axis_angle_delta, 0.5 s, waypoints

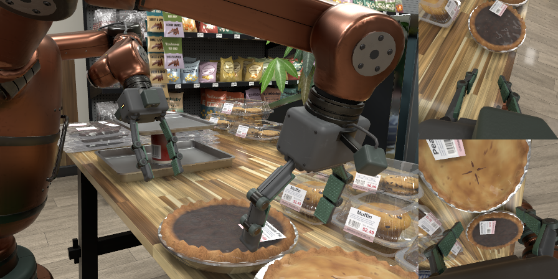R 425 -698 81, -3 31 -95, -99 -11 0, 135. L 387 -338 84, 6 -54 -84, -99 -10 0, 59. Camera 79 -1080 319, 48 85 -21, 87 -49 1

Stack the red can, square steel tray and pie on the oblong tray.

right position: -0.3 3.0 -6.5; rotation: -0.99 0.10 -0.02 0.1
left position: 0.5 -4.8 -5.7
